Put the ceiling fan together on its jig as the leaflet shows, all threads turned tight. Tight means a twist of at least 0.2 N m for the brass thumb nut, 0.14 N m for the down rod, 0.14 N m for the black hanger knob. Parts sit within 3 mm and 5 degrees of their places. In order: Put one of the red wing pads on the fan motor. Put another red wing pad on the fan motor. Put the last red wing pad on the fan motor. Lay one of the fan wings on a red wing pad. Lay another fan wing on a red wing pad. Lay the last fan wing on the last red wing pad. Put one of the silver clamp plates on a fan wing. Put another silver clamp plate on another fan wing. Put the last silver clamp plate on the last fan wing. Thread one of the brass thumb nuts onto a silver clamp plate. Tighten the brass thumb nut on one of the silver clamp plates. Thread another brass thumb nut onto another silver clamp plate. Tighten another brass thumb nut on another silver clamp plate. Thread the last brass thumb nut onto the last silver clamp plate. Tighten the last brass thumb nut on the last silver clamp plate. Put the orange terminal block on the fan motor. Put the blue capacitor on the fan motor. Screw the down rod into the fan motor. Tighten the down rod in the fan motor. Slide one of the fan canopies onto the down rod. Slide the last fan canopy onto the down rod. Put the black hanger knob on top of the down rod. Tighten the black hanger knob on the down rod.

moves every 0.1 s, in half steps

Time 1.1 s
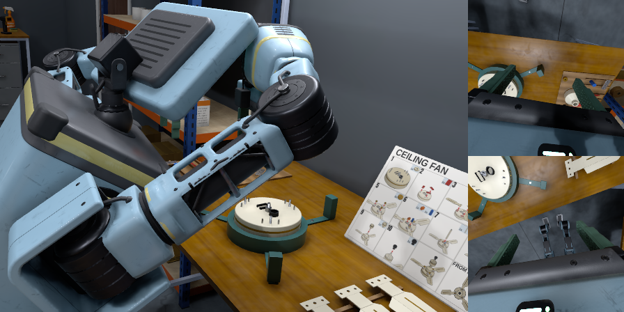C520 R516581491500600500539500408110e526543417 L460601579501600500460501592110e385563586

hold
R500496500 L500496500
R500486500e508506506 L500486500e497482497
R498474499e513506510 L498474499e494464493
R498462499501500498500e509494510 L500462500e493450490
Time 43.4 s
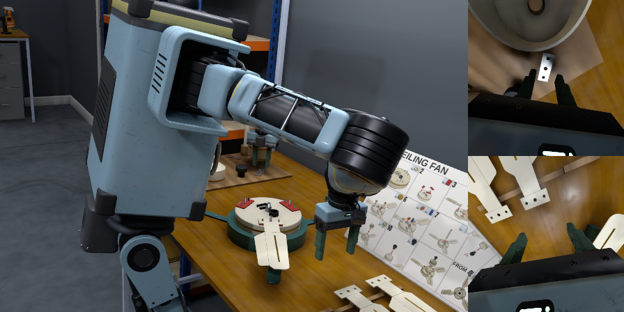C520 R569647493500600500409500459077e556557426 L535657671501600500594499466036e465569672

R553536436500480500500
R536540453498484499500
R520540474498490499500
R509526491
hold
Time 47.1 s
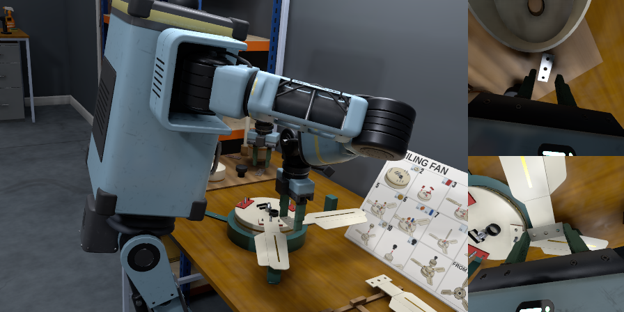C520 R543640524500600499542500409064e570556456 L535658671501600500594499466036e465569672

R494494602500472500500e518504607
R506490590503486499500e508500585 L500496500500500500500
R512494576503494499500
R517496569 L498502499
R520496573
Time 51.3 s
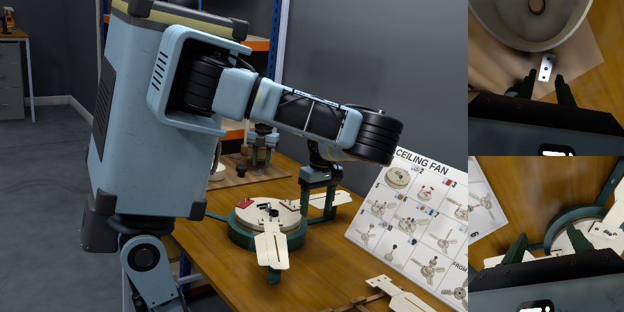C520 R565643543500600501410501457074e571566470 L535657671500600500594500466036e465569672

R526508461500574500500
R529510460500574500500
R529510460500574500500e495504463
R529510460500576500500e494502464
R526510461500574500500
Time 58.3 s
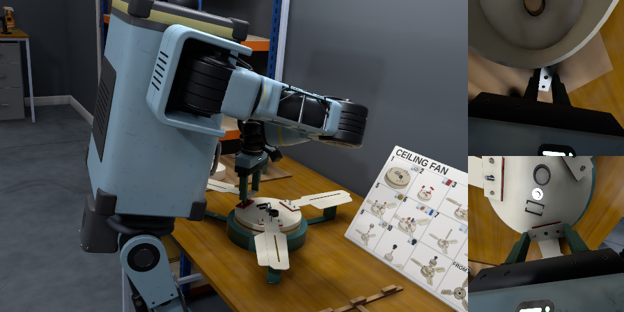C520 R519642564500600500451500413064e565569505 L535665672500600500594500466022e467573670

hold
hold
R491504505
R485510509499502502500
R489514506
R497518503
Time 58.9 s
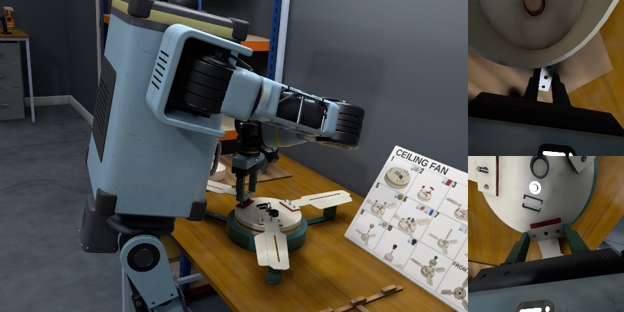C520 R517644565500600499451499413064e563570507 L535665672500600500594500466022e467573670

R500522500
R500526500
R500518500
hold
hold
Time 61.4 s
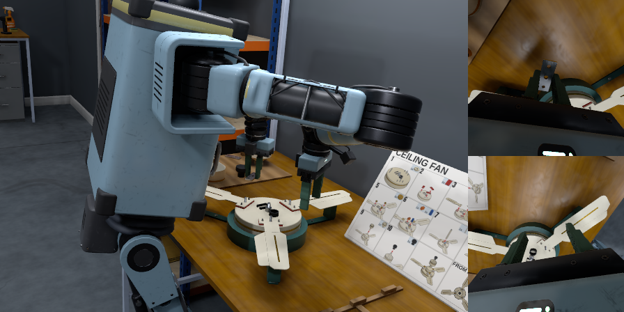C520 R556624516500600500451500413074e566549442 L524643603500600501590500456022e480575665

R565492419 L483478400498504499500
R562492420e456484428 L485480401498506499500e565520448
R562490420e456484437 L484484403500506500500
R564490421 L484490403499506502500
R562492420 L486502415
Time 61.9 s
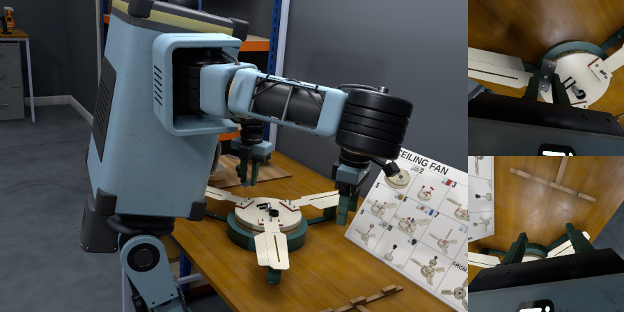C520 R573621494500600500451500413074e554546423 L520638576500600500587500451022e497582649

R560490424 L491518441500502500500
R554492432 L492522468498502499500
R543494447 L496514489
R528496467
R511498485
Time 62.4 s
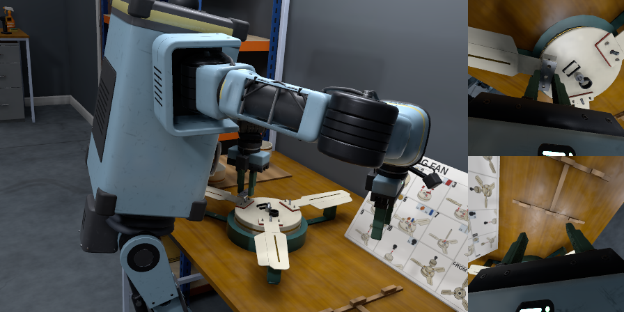C520 R586620478500600500451500413074e547546415 L518642567500600500587500450022e501586643

R502500496
hold
hold
L502504501504500500500
L503510499506502501500
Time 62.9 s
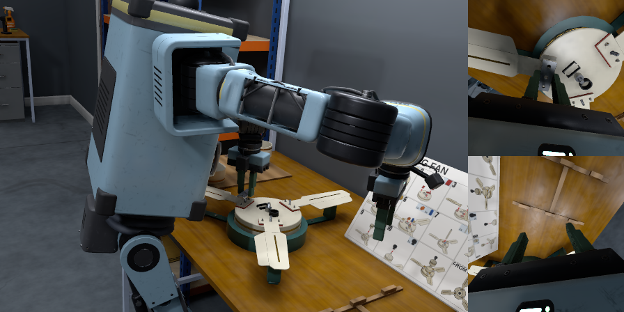C520 R586620478500600500451500413074e547546415 L518642567500600501587501450022e501586642

L503514499
L500516500
L499520502
L500526500
L500516500
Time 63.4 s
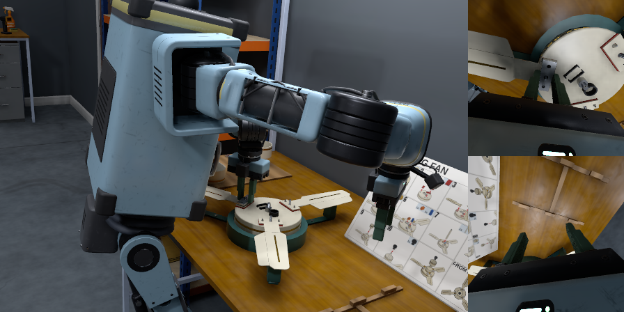C520 R586620478500600500451500413074e547546415 L518648567500600502586501449022e501588641

hold
L500500500
hold
L500500500500500500510
hold
hold
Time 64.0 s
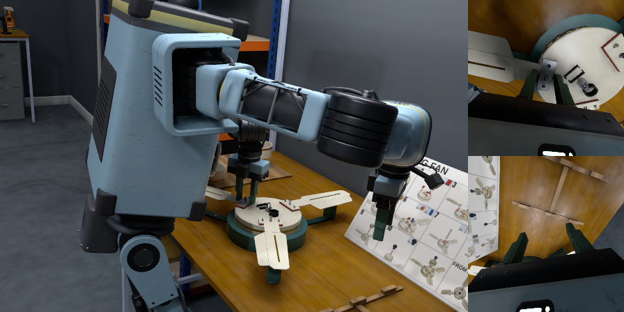C520 R586620478500600500451500413074e547546415 L518648567500600502586501449032e501588641

hold
L500496500
L499474502500498500500
L500450509500494500505
L498446539500488500500
L494456572500482500504
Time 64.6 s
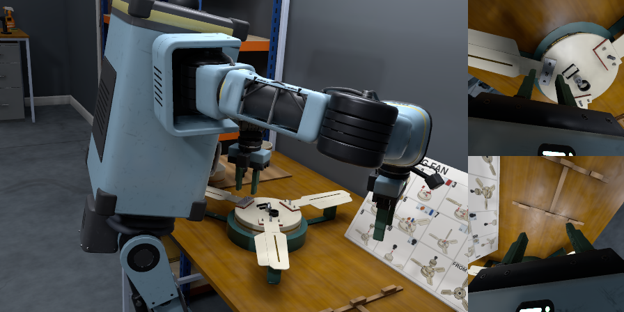C520 R586620477500600500451500413074e547546415 L518639571500600502589501454037e500584645

L492476593500482500500
L490492601500482500503
L490500601500482500500
L493502600500482500503
L490504601502482501500
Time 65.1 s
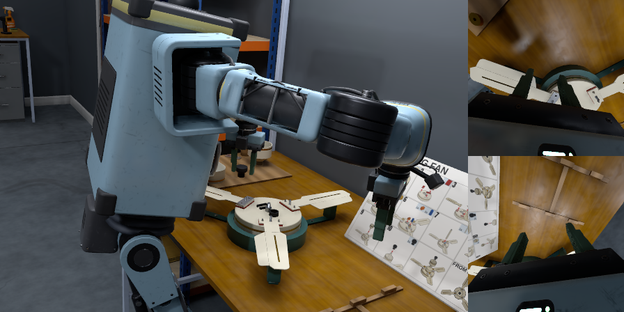C520 R586620478500600500451500413074e547546415 L516636598500600501595501470046e480576665

L488504600502482501503
L484502600500482500500
L478502598500480500504
L470502596500480500500
L463504593500480500503
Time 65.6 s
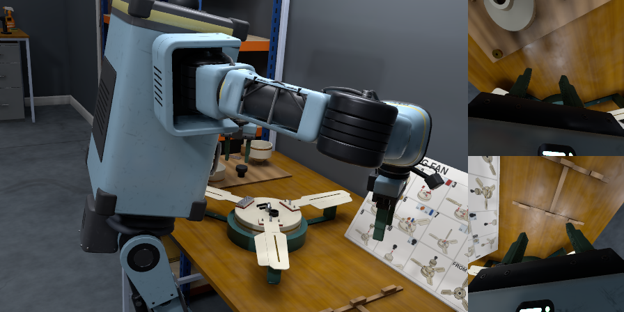C520 R586620478500600500451500413074e547546415 L510636625499600501599501488053e455565675

L454504589500480500500
L445502585500480500504
L436502579500480500500
L432502575500480500503
L426502568500480500500
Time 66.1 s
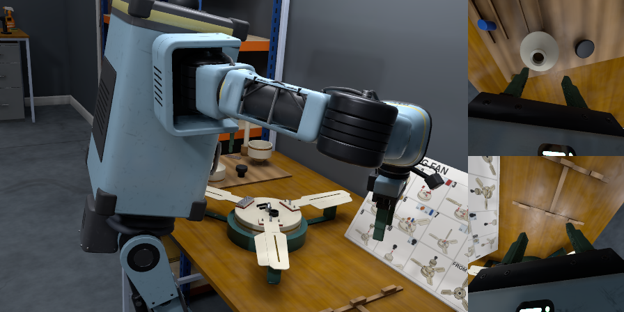C520 R586620478500600500451500413074e547546415 L494637648500600501600500507063e429552676

L420502561500480500503
L415502554500480500500
L413502549500480500504e424450468
L413502549500482500500e430456465
L413504549500482500503
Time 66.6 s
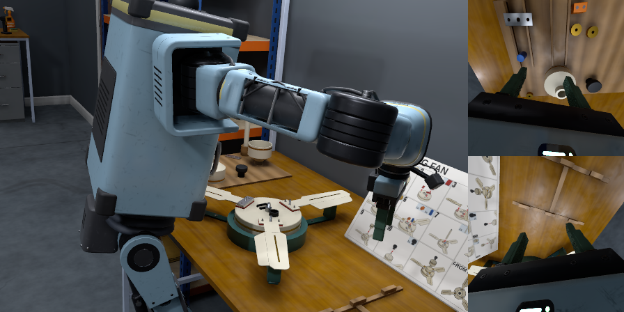C520 R586620478500600500451500413074e547546415 L471638662500600500597500525070e408538668

L413510549499480502500
L416518546499480502503
L430542539500482500500
L445564530500482500500
L471568516500486500500e517526516
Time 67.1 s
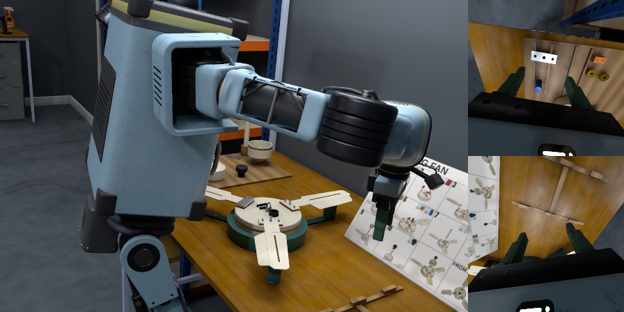C520 R586620477500600500451500413074e547546415 L450647674500600500591500542076e402532664

L490558507500490500500e519532517
L499532502
hold
hold
L500500500
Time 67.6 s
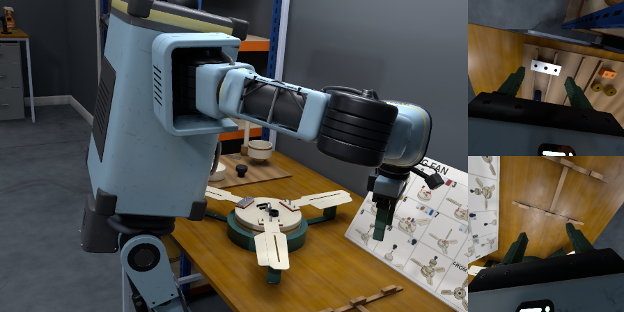C520 R586620477500600500451500413074e547545415 L448654674500600500589500546076e404537666

hold
L499510502
L497524503
L496534505
L497534503
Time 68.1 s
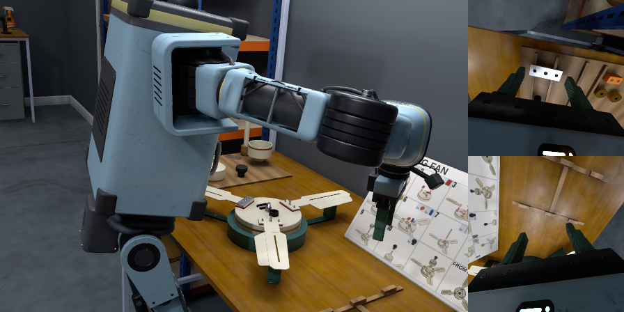C520 R586620478500600500451500413074e547545415 L448660675500600500589500546076e407539668

L497526501
L500512500
hold
hold
L500500500500502500474
hold
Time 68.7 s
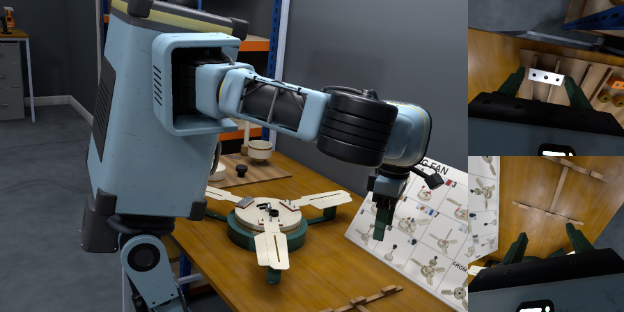C520 R586620478500600500451500413074e547545415 L447662675500600500589500546076e409541669

hold
hold
hold
hold
L502472501
L507442499
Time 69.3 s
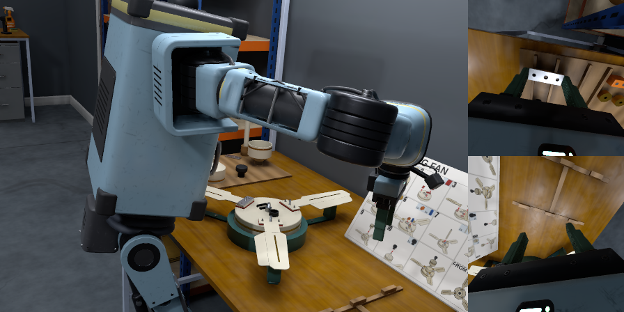C520 R586620478500600500451500413074e547545415 L448660675500600500589500545063e408540668

L528428495500504500500
L554430491500508500500
L579444489500508500500
L592462486500508500500
L600476483500508500500
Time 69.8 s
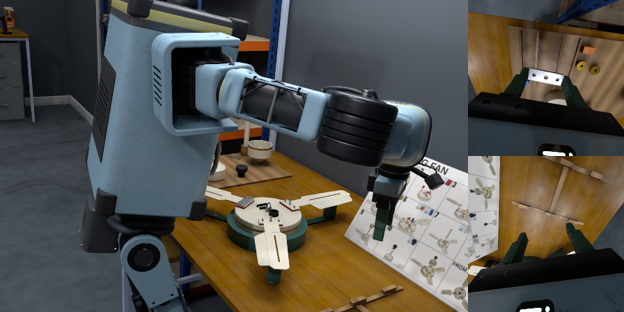C520 R586620477500600500451500413074e547545415 L464644673500600500592500540063e407537668

L600484483500506500500
L590490485500506500500
L582494488
L576496486501504498500
L574498482500506500500
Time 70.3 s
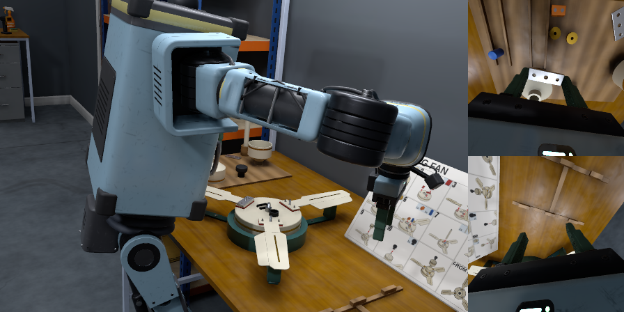C520 R586620478500600500451500413074e547545415 L488641669500600500593500536063e422547674

L578498472500506500500
L587496458501506498500
L584494443501508498500e579534509
L579494432500508500500e583530506
L567494423500508500500e581528501
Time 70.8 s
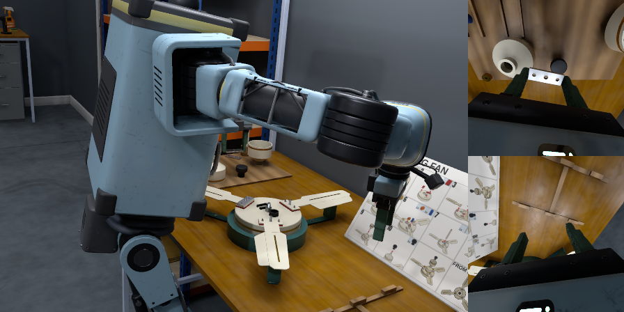C520 R586620478500600500451500413074e547546415 L510640656500600500596500529063e442557677

L557494416498508499500
L549496410498508499500
L542496407500508500500
L534494404500508500500
L530494399500508500500
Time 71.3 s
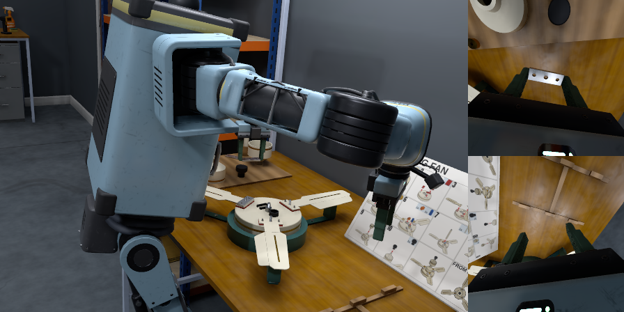C520 R586620478500600500451500413074e547546415 L524639631500600500598500522063e462565674

L523496399498508499500
L519496399498508499500e576524466
L515496397500506500500e578522463
L513496398500506500500e577524455
L511496397500506500500
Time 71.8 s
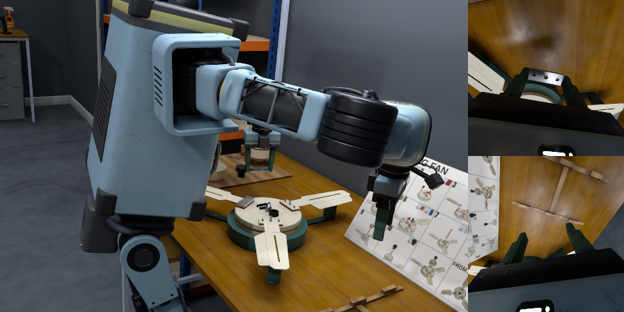C520 R586620478500600500451500413074e547546415 L529638603500600500599500515063e483572664

L508494398498508499500
L507496396498508499500
L508496398500506500500
L508496398500506500500
L507498396499506502500
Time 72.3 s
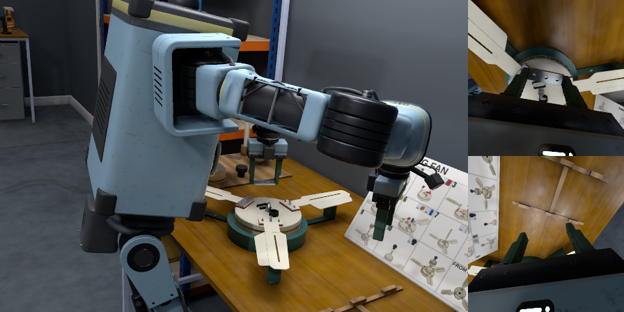C520 R586620478500600500451500413074e547546415 L532636575500600500600500509063e502579646

L507498396499506502500
L509498397498508499500
L508500398498508499500e546506411
L506504402500506500500
L507510420500506500500
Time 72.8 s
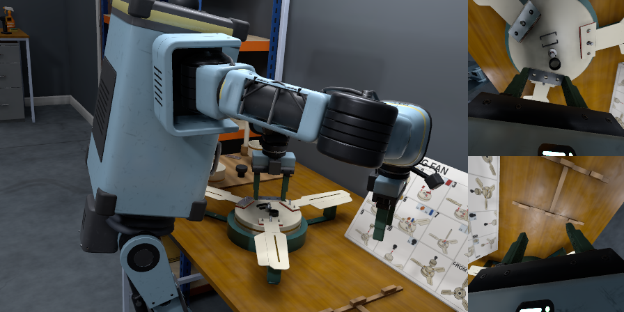C520 R586620478500600500451500413074e547546415 L534637547500600500600500502063e516583622

L504514443
L501510472498502499500
hold
hold
L500500500
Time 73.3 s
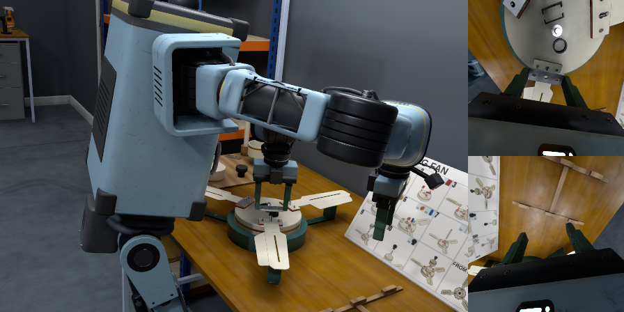C520 R586620478500600500451500413074e547546415 L534639539500600500600500500063e518584614

hold
L502504501
L502510501
L502514501
L502514501498498499500
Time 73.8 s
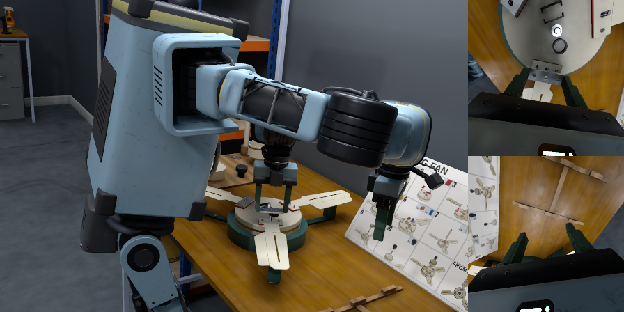C520 R586620478500600500451500413074e547546415 L535641539500600500600500500063e517585614

L502514501
L501512503
L502512501
L500514500
L501520498
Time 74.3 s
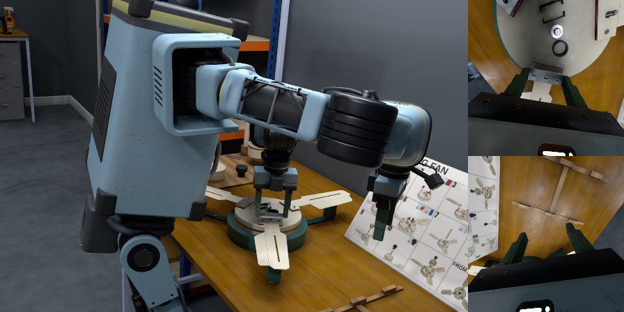C520 R586620478500600500451500413074e547546415 L535644540500600499600500501063e516587615

L500522500
L498516499
L500506500
hold
hold
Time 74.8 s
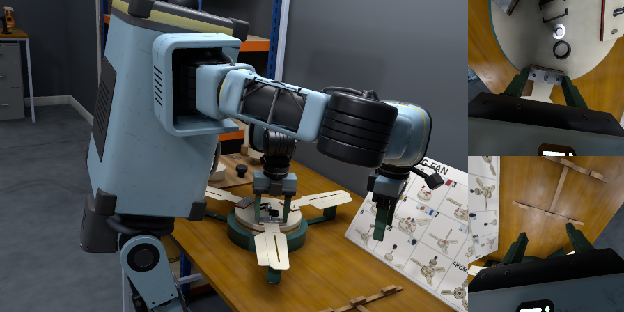C520 R586620478500600500451500413074e547546415 L535648540500600499600500501063e515588614

L500500500500500500510
hold
hold
hold
L499484502
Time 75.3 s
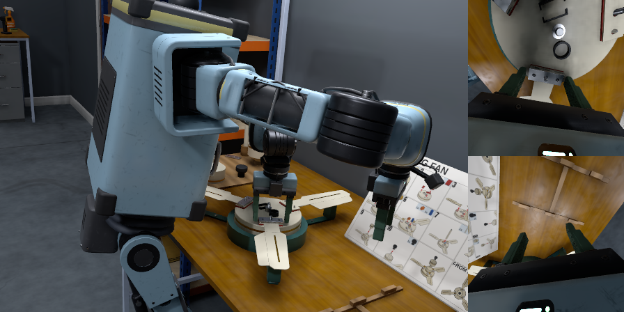C520 R586620478500600500451500413074e547546415 L535647540500600499600500501073e515588614

L500458504
L497444527503504499500
L492446562504506500500
L487462588504508500500
L485480603503508499500
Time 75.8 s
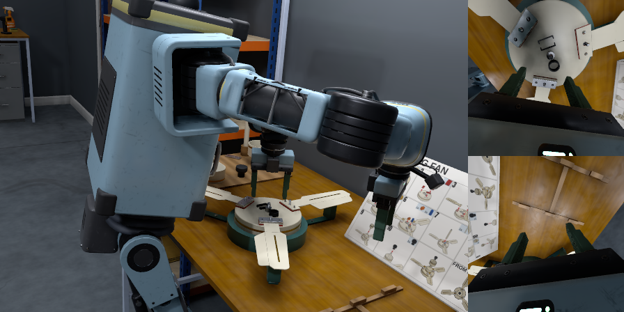C520 R586620478500600500451500413074e547546415 L533635554501600501600499496073e515582625

L483494606502508501500
L484498605504508502500
L484498605504506500500e449470585
L485498607504506500500
L485496607504508500500
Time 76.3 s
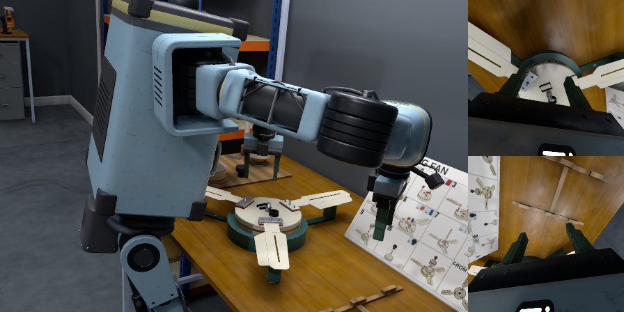C520 R586620478500600500451500413074e547546415 L528634583501600504599499489073e501575650

L483498606504508500500
L484498605504508500500
L486496605504508500500
L486496605504508500500
L484496605504506500500
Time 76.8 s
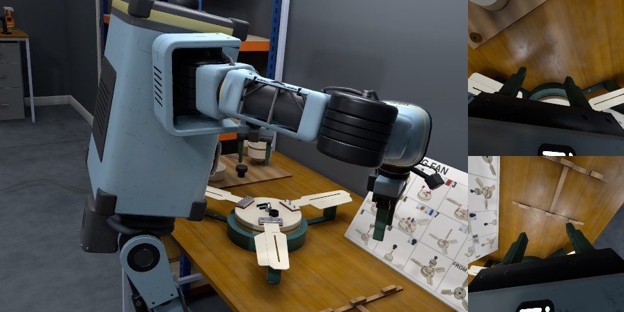C520 R586620478500600500451500413074e547546415 L524633612502600507598500482073e479567668

L484498605504506500503
L485498607504508500500
L486496605503508499500
L486496605503506499500e426466519
L486496605504506500500
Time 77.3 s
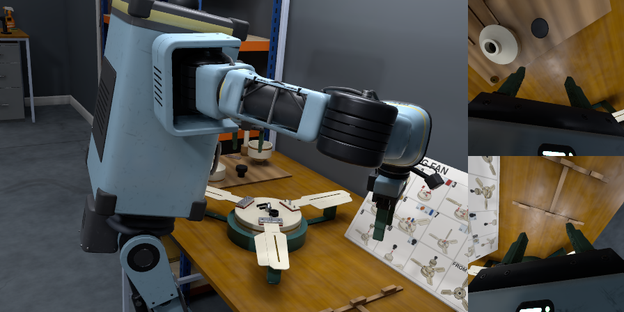C520 R586620478500600500451500413074e547546415 L519632642503599510597500476076e457558676

L486496605504508500500
L486496605504508500500
L486498605504508500500
L485498607503508499500
L486496605503508497500
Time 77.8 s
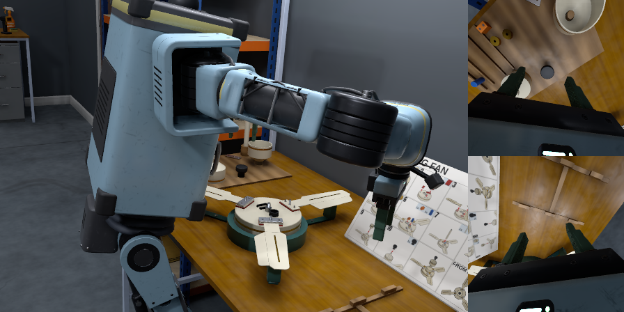C520 R586620478500600500451500413074e547546415 L515631671504599512595500468076e442553677

L486496605505508498500
L486498605504506500500
L485500607503506499500
L486502605503508499500
L488522595504508500500
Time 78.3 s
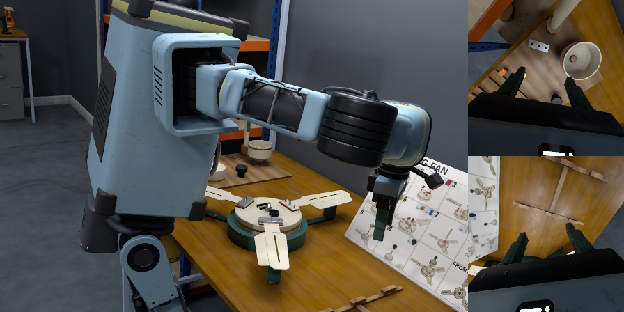C520 R586620478500600500451500413074e547546415 L511631700506599515593500462076e436551677

L490552581505508498500
L493578554503508497500e528516501
L497596527503506499500
L501592507503504499500
L499578497
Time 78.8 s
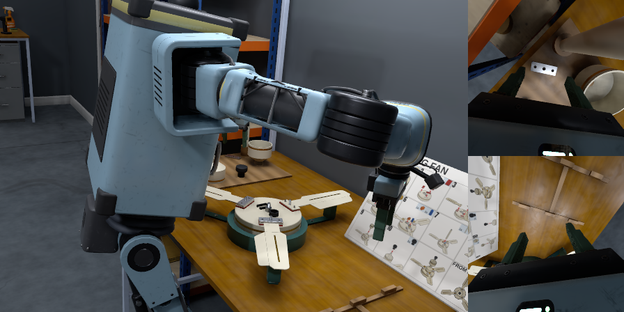C520 R586620478500600500451500413074e547546415 L509653710508598517590500457076e443557677

L499550497501502498500
L499522497
hold
hold
hold
L500514504
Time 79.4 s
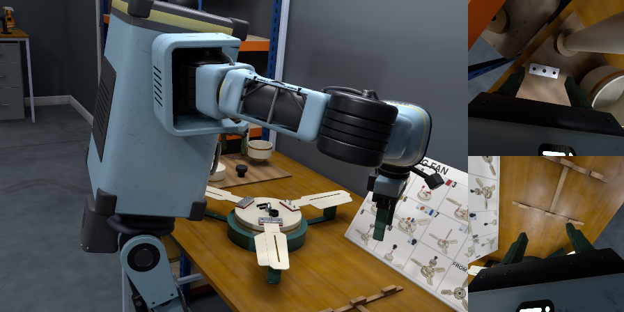C520 R586620478500600500451500413074e547546415 L509657710509598517590500456076e445560677

L499528506
L498532504499498502500
L499528502
L499516502
hold
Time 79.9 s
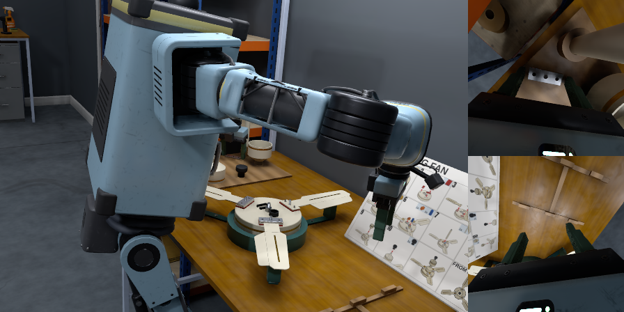C520 R586620478500600500451500413074e547546415 L509664711508598517590500457076e449563676

L500500500
L500500500500500500474
hold
hold
hold
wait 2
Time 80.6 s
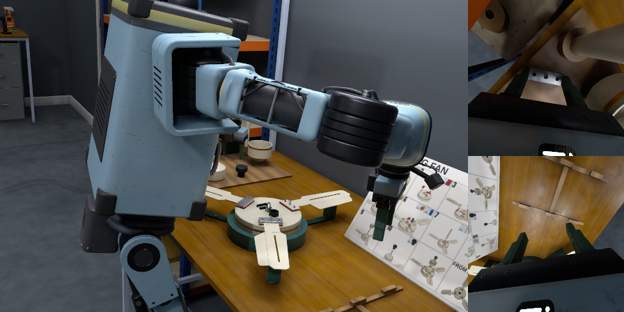C520 R586620478500600500451500413074e547546415 L509664711508598517590500457063e449563676

L500472500502502501500
L500442500
L502416501500504500500
L502402496500506500500
L507402479500508500500
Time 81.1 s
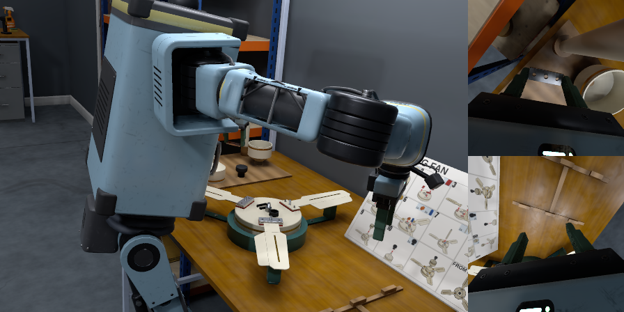C520 R586620478500600500451500413074e547546415 L509647710508598518589500454063e441556677

L512414457500510500500
L518444431500512500500
L525472410498512499500
L527494400497510501500
L528502399499510502500e525502502
